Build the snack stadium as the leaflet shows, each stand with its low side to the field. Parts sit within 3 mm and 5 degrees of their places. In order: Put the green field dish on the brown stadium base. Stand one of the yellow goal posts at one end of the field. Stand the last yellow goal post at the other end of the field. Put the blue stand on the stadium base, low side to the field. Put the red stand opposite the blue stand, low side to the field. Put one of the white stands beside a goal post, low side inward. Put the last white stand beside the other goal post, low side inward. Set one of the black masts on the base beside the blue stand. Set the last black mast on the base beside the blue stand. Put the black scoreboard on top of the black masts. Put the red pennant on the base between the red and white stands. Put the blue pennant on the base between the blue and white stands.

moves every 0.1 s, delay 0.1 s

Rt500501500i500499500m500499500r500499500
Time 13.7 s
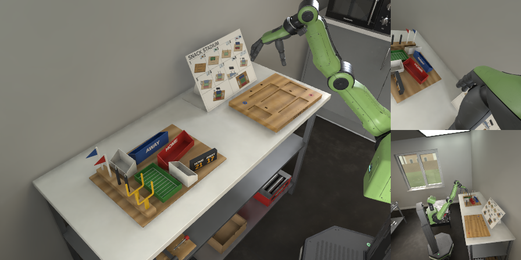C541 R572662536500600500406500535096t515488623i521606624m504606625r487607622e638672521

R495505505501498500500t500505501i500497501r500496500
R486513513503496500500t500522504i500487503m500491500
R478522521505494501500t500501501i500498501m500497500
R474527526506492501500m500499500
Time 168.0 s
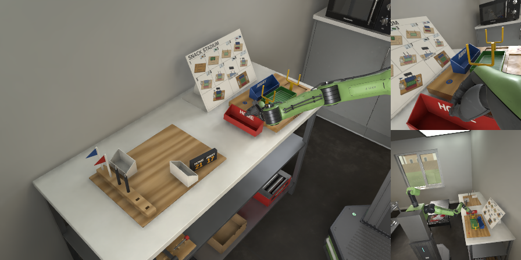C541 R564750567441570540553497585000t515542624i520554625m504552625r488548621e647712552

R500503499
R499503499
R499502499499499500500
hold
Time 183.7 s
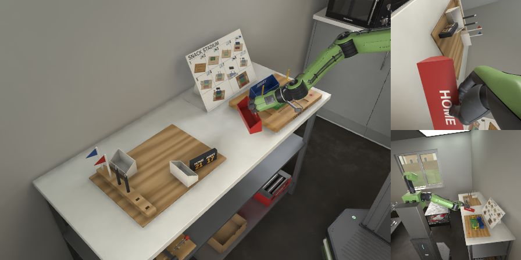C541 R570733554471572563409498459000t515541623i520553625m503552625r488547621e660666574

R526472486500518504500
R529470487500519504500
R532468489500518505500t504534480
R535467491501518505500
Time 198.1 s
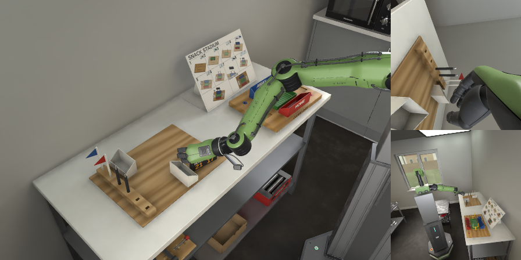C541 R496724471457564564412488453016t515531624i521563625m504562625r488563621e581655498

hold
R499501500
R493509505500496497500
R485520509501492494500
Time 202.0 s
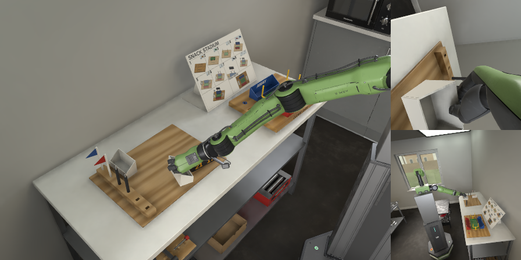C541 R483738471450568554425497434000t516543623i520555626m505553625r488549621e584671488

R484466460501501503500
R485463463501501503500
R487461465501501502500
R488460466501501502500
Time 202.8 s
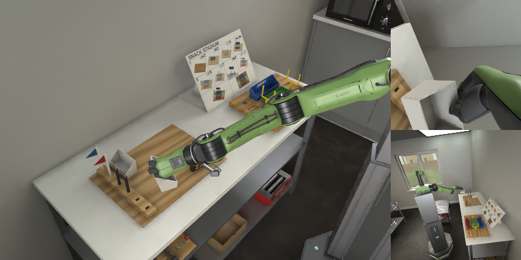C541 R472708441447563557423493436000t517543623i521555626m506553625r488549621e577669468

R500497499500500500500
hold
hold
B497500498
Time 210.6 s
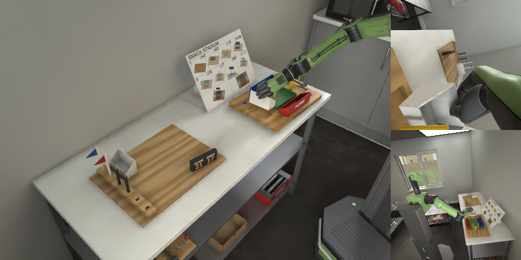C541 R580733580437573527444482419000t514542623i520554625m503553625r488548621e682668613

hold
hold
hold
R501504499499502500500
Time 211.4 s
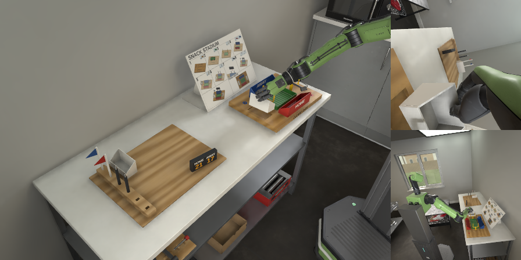C541 R580737579438573528441480422000t514542623i520554625m503553625r488548621e684674610

R501503499
hold
hold
R500502500500500500500
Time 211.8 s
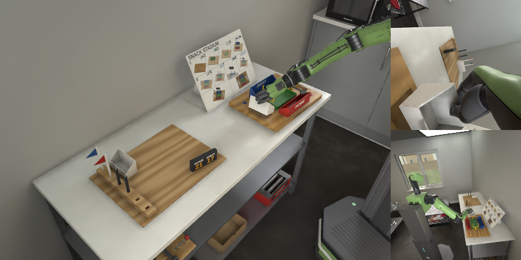C541 R580740578438573528440479422000t514542623i520554625m503553625r488548621e685677608

R500505500t498532482i498472484m502485491
R500506500500500501500
R500506499
R500506499i498475486m499487493
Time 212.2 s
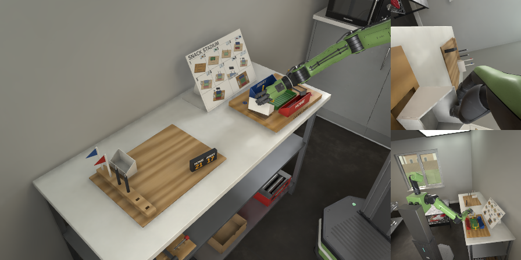C541 R579742579437572528441479422000t513541624i521552624m507554625r488549621e685679607

R499505500500500501500
R498503502t501534481i498477486
R498502503500500501500
R500501504
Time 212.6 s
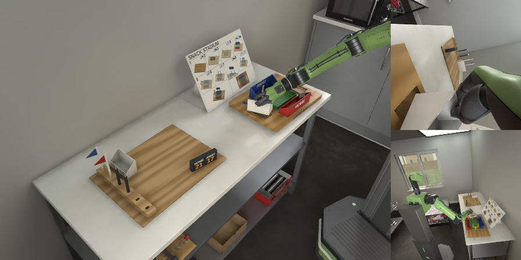C541 R579744579436572528441478422000t512541623i521551624m507555625r488549621e685681605

R503501504501500499500
R505500504t503534481i498478487
R505500503501500499500
R502502501t504534481m497485492
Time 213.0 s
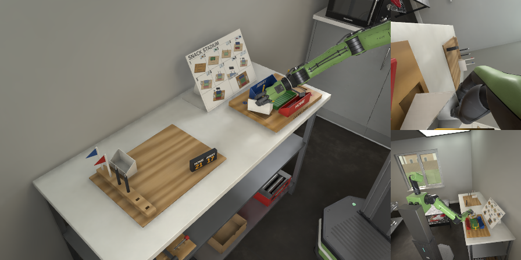C541 R580745581437572529441479422000t512541623i521551624m508555625r488549621e685680606

R500503499501500500500
R499504497501500501500
R498504496501500501500t506534481m502483490
R498504496501501501500
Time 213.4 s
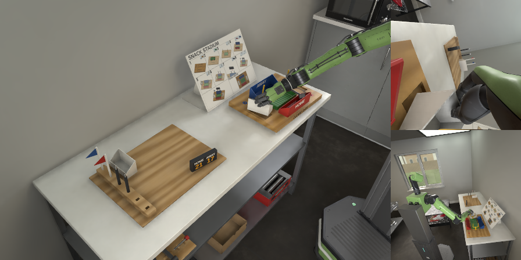C541 R580746580436571530441480422000t511541623i521551624m502555625r488547621e686681605

R498504496
R498504496502501500500
R498505497
R499504499501500500500t508533482
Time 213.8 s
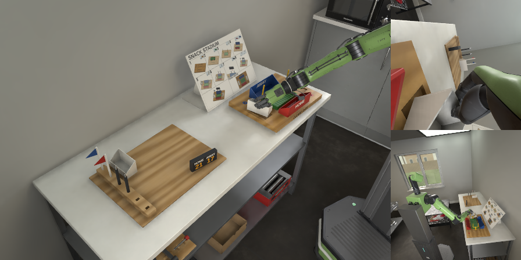C541 R579747578436570532440481422000t511542623i521550624m506555625r488548621e686684602

hold
hold
R500495501
R500488501500500499500t509533482
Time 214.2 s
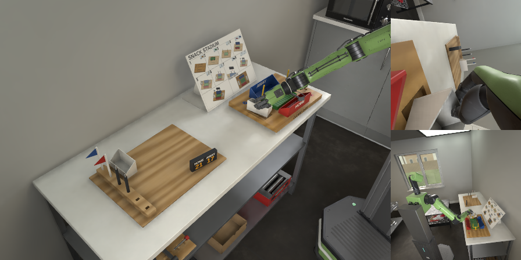C541 R578747578436569532440481422000t511542623i521550624m506556626r488548621e686685601

R500484501500500499500
R501485500
R501490499
Rt509534482
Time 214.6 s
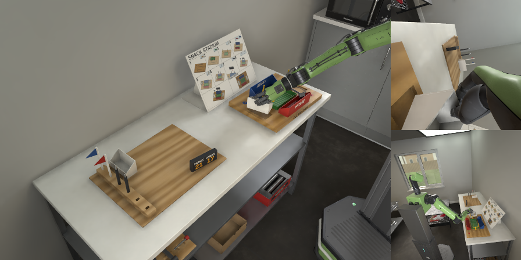C541 R578742578437570532440482422000t512541623i521551624m506555626r488548621e685681605

hold
hold
R500492500501500500500t510535481i498479488
R500485500501500499500
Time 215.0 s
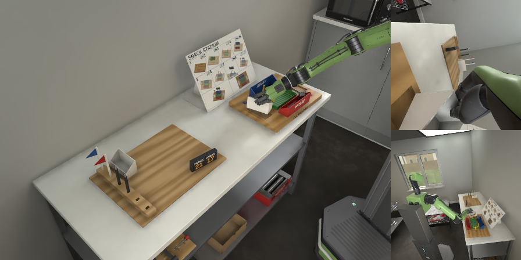C541 R578741578437570532440482422000t513541624i521551624m506554625r488548621e685680605

R501484500
R501487500
R500492500
R500497500500500500500
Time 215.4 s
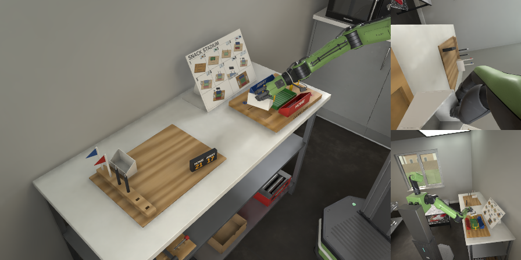C541 R578735578438571533440484422000t513541624i520551624m506554625r488548621e683675609

hold
Rt511536480m499483490
R500500498
R496500491498500502500
R491500483495500504500
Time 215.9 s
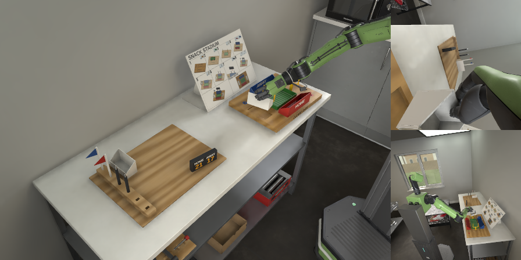C541 R578735578437571533440483422000t513541624i520551624m505554625r488548621e683674609

R487499473493501505500
R483498466492501506500
R482496461492501507500
R482495460492500506500
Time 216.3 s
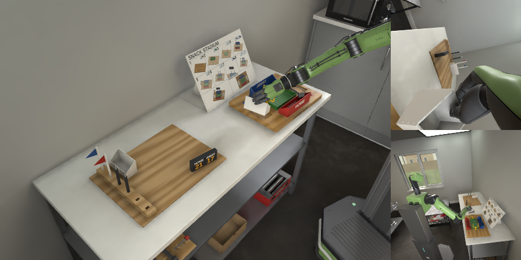C541 R573735568433569527441472424000t513541624i520551624m504554625r488547621e682684601

R482493459492500506500
R483491458492499506500
R485489459493499506500
R486489461493499505500
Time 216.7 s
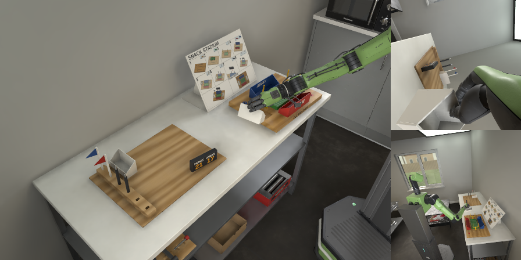C541 R565732550427566519444458428000t513541624i520551624m504554625r488547621e679694586

R488489465494499504500
R491490471496499504500
R495493483498499502500t512536480m501484491
hold
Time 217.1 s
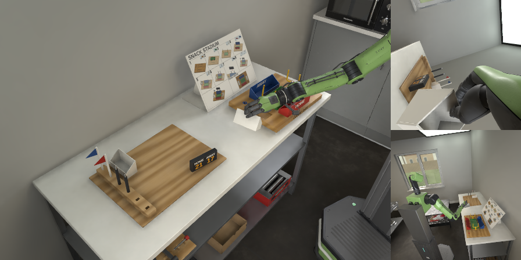C541 R559727535423562513448449431000t513541624i520551624m504554625r488547621e676699574

hold
hold
hold
B500500499
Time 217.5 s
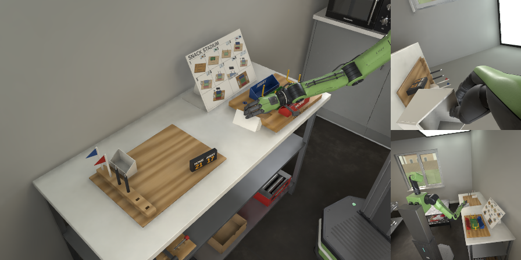C541 R559727533422562512448448432000t514541624i520551624m504553625r488547621e675700573

B505500491
B513500476
B521499457
R498502501 B528498440
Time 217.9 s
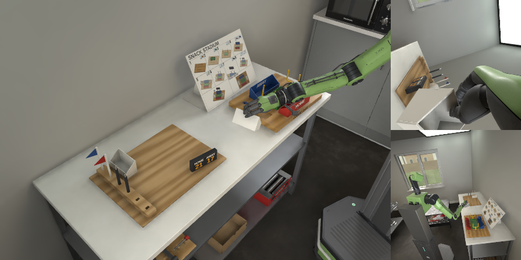C541 R558726536422562513447448433000t514541624i520551624m504553625r488547621e674700574

B534497429
R500500502 B537497424
B537497424
B535497428
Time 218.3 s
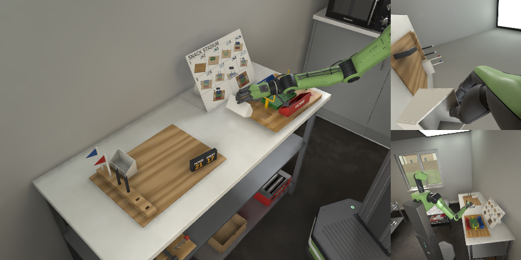C541 R552727564426562527436448443000t514541624i520551624m504553625r488547621e674700580

B531497437
B524498451
Rt513536479m501485490 B516498468
R501498498
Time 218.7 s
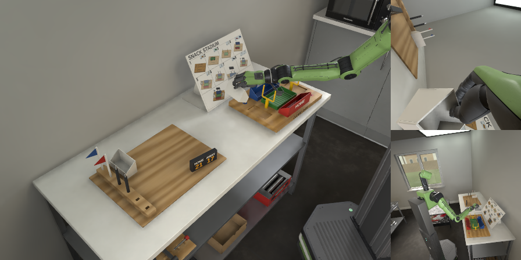C541 R552727592432562540427448456000t514541624i520551624m504553625r488547621e675700586

R501498497500500501500
hold
hold
hold
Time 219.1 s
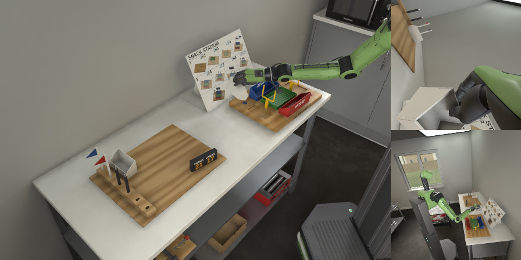C541 R553727595433562541426448457000t515541624i520552624m504553624r488546620e675700586

hold
hold
hold
R514503501502499497500 B500500500
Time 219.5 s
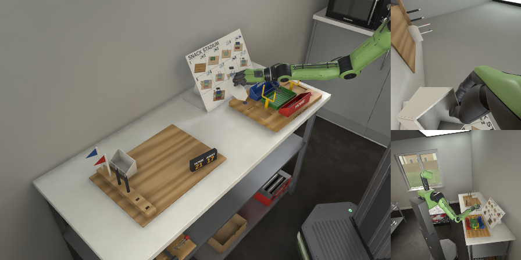C541 R552727595433562541426448457000t515541624i520552624m504553624r488546620e675700586

R527508503503498495500
R535510503503498494500m502486492r499504502
R533508502503498494500
R521505500502499496500
